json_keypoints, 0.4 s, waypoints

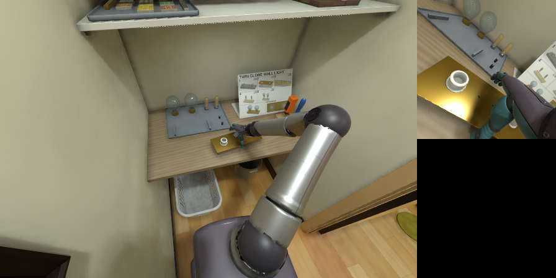R 630 -130 880, 5 4 -100, 97 22 6, 96, tips 15 -19 119, 21 124 112, 4 123 114, -13 123 112, -28 115 94. Base. Camera 20 140 1614, 65 -10 -75, -15 -99 0
{"arm": {"points": [623.8, -134.9, 999.6, 573.4, -143.1, 876.5, 686.2, -117.1, 883.1], "thumb": [15.1, -18.5, 118.7], "index": [20.7, 123.8, 111.8], "middle": [3.6, 123.0, 114.2], "ring": [-12.9, 122.6, 111.6], "little": [-28.0, 115.0, 94.2]}, "base": [0.0, 0.0, 0.000]}

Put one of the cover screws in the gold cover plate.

{"arm": {"points": [609.9, -120.5, 1081.9, 602.1, -118.7, 948.9, 709.3, -121.0, 993.1], "thumb": [15.0, -28.0, 113.7], "index": [20.7, 121.3, 113.9], "middle": [3.6, 122.4, 114.8], "ring": [-12.8, 124.0, 110.4], "little": [-28.8, 119.8, 89.2]}}
